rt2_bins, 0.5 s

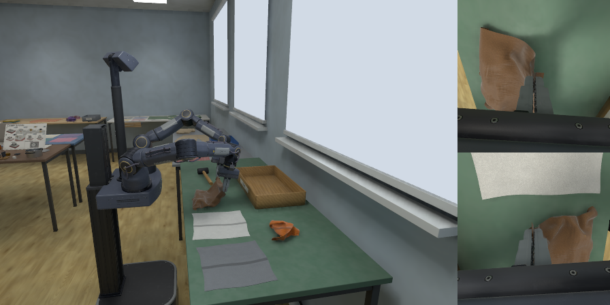R 535 -216 113, -21 -6 -98, -98 -1 21, 2. L 530 23 116, -20 -20 -96, 98 2 -21, 2. Base. Camera 312 -1622 688, 17 95 -25, 99 -17 0

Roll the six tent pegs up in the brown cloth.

0 148 129 99 128 106 129 255 149 128 99 128 106 128 255 128 128 128
